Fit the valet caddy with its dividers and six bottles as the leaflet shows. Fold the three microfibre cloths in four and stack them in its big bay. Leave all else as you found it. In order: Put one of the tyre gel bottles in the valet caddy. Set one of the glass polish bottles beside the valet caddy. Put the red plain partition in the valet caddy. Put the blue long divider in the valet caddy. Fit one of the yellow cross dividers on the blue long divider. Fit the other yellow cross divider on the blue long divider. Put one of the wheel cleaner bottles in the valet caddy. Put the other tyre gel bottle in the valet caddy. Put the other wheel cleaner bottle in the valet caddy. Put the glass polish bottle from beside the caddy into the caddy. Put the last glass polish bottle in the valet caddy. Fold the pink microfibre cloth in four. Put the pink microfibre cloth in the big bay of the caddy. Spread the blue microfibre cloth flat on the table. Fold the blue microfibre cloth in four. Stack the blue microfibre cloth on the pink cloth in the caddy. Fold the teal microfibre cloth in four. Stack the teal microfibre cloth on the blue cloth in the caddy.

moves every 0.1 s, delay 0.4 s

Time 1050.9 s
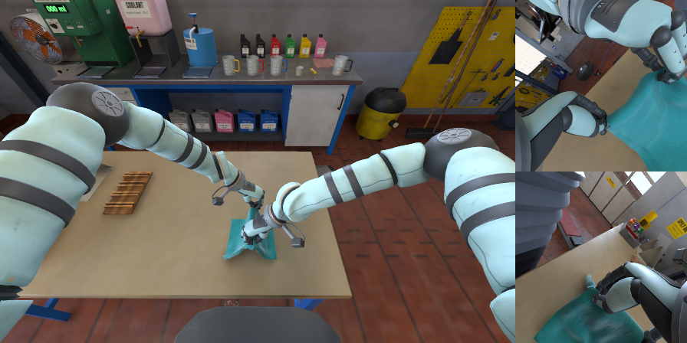C546 R495638313500600500400500496000t513536603i517549604m504548604e578554311 L493638342500600500400500496000t514458602i519451606m505465600e436538314 E500545

R500486498 L500486498
R500486499 L500486498
R500487498 L500486499
R500487498500499500500 L500486499
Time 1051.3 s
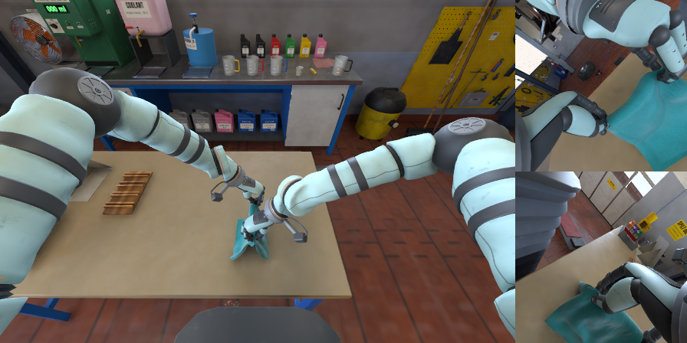C546 R495632313500600500400500495000t513536603i517549604m504548604e579548311 L493632343500600501400500495000t514458602i519451606m505465600e435531312 E500545

R501486499 L500486499
R501486499 L500486499
R500486498 L500486499
R499486498 L500487499
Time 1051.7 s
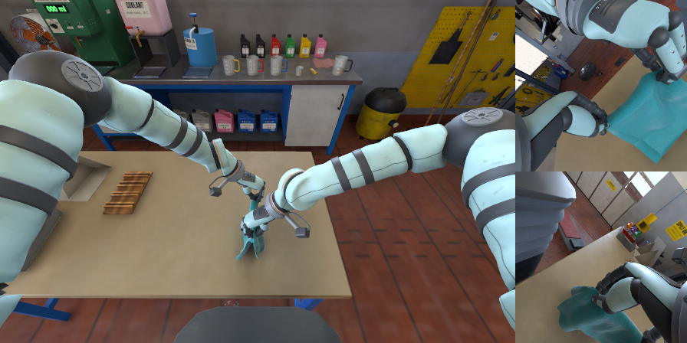C546 R495627313500600500400500495000t513536603i517549604m504548604e580545310 L494627342500600501400500495000t514458602i519451606m505465600e435528312 E500545

R500487499 L500487499
R500488499 L500487499
R500489498 L501488499
R500491498 L501490498
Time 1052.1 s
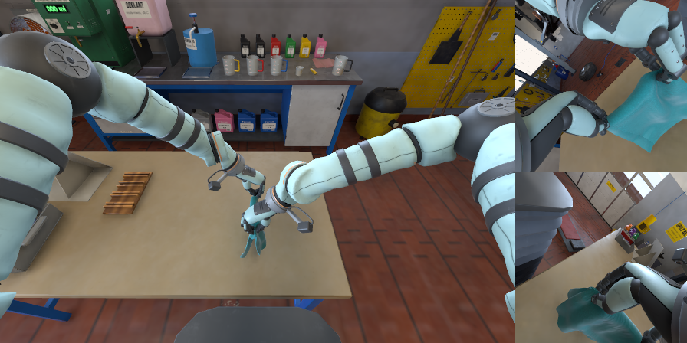C546 R495621313500600500400500494000t513536603i517549604m504548604e581540309 L494621342500600501400500495000t514458602i519451606m505465600e436522310 E500545

R500493498 L500493498
R500495499
hold
hold
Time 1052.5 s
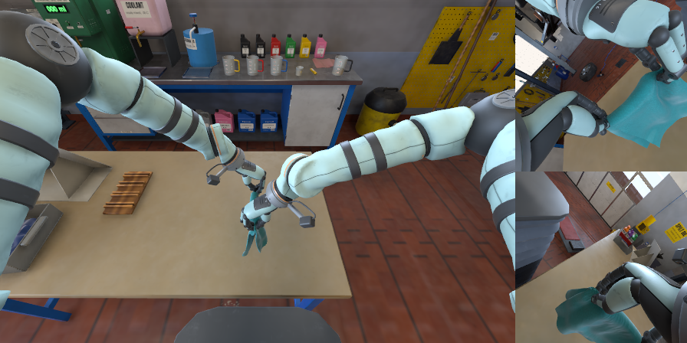C546 R496616313500600500400500494000t513536603i517549604m504548604e582537309 L494616343500600501400500495000t514458602i519451606m505465600e436518308 E500545

L500498499
hold
hold
hold
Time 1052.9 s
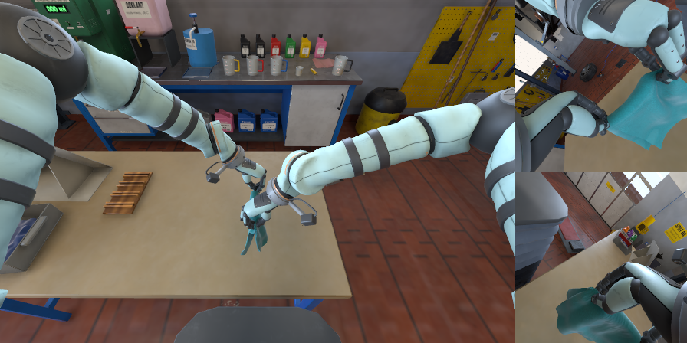C546 R496615313500600500400500494000t513536603i517549604m504548604e583537308 L494615342500600501400500495000t514458602i519451606m505465600e436517308 E500545

hold
hold
hold
hold
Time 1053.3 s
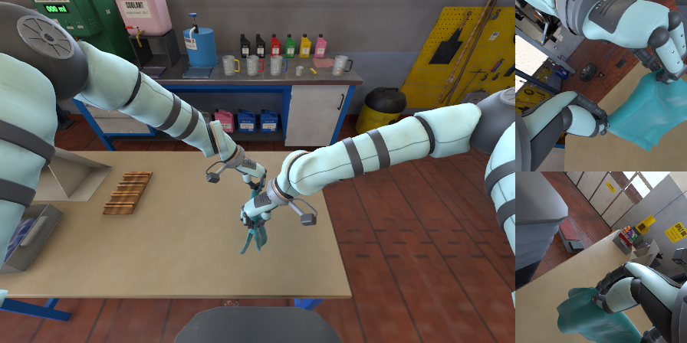C546 R496615313500600500400500494000t513536603i517549604m504548604e583537308 L494615342500600501400500495000t514458602i519451606m505465600e436517308 E500545

hold
hold
hold
hold
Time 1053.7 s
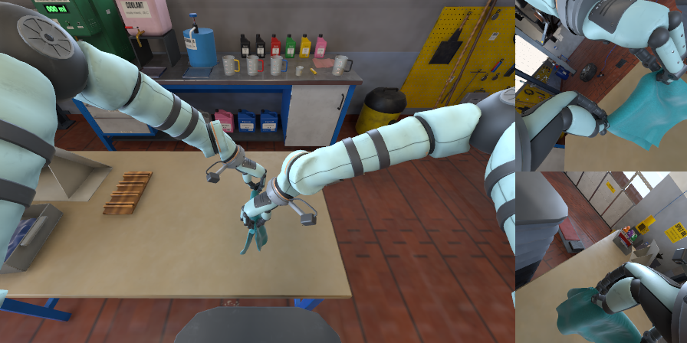C546 R496615313500600500400500494000t513536603i517549604m504548604e583537308 L494615342500600501400500495000t514458602i519451606m505465600e436517308 E500545

hold
hold
hold
hold
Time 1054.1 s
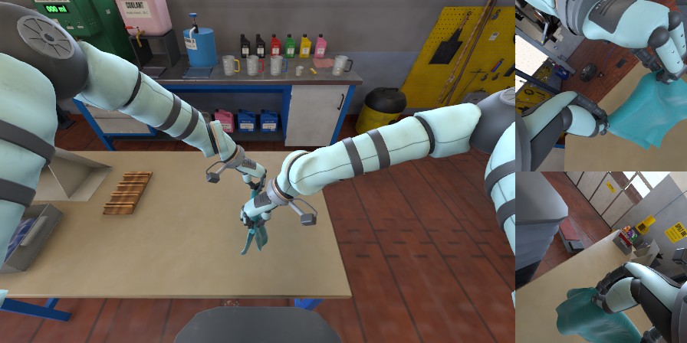C546 R496615313500600500400500494000t513536603i517549604m504548604e583537308 L494615342500600501400500495000t514458602i519451606m505465600e436517308 E500545

B500502500
B500508500
B500515500
B500522500
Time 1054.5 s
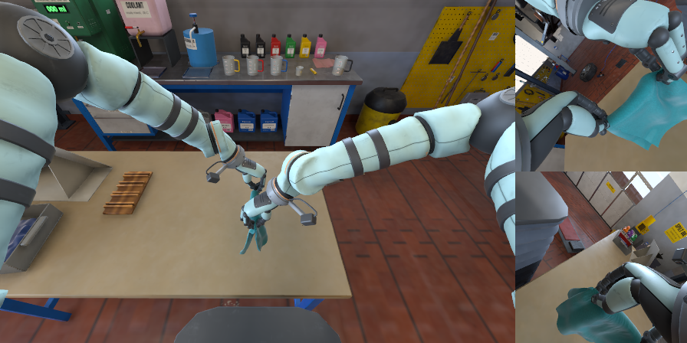C546 R496615313500600500400500494000t513536603i517549604m504548604e583537308 L494615342500600501400500495000t514458602i519451606m505465600e436517308 E500545

B500529501
B500536501
B500542500
B500548500
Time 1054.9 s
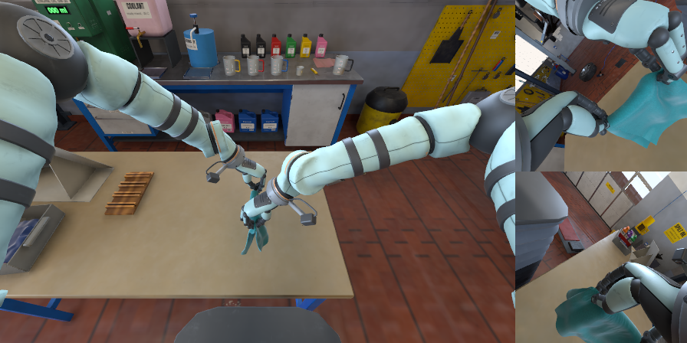C546 R495615313500600500400500494000t513536603i517549604m504548604e579537309 L493615342499600501400499495000t514458602i519451606m505465600e432517308 E500545

B501552501
B501557501
B500561500
B500564500
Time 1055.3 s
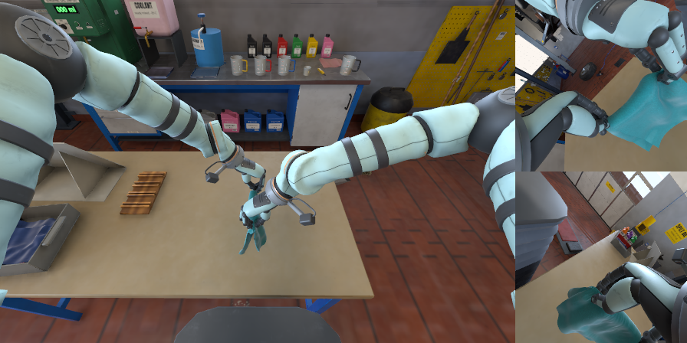C546 R495615313500600500400500494000t513536603i517549604m504548604e581537309 L493615342500600501400500495000t514458602i519451606m505465600e435517308 E500545

B500567501
B500569501
B500570501
B500570501
